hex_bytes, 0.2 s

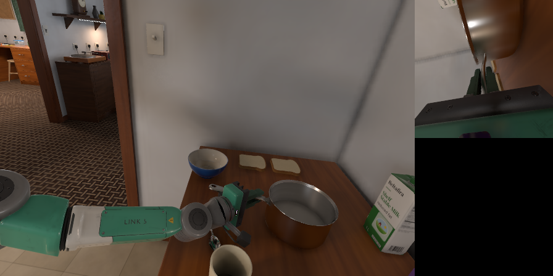R 173 396 466, 81 10 57, -7 99 -8, 12. Base. Camera 477, 3 43 90, 100 -7 0

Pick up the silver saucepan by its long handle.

80276B7F0800800800FF7800800800
